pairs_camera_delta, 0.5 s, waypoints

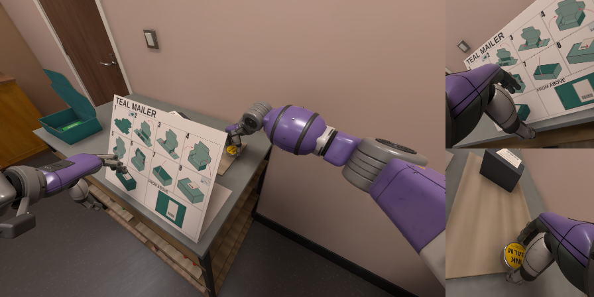R 41 -2 673, 1 76 65, -47 -57 67, 62, tips 15 8 124, 21 85 125, 4 85 125, -13 87 122. L -274 93 398, 7 58 81, -27 80 -54, 79, tips 15 0 124, 21 -94 125, 4 -94 125, -12 -95 122. Base. Head -14 40. Camera 1311, 0 -77 -64

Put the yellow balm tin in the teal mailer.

R: position x=+0 y=+12 z=+10 rotation rx=+0.1 ry=-0.1 rz=+0.1 grip=-26 thumb thumb_x=+1 thumb_y=+13 thumb_z=+0 index index_x=+0 index_y=-11 index_z=+0 middle middle_x=+0 middle_y=-8 middle_z=+0 ring ring_x=+0 ring_y=-12 ring_z=+0 | L: position x=+0 y=+0 z=+0 thumb thumb_x=+0 thumb_y=+0 thumb_z=+0 index index_x=+0 index_y=+1 index_z=+0 middle middle_x=+0 middle_y=+0 middle_z=+0 ring ring_x=+0 ring_y=+0 ring_z=+0 | base forward=+0 left=+0 turn_left=+0.0
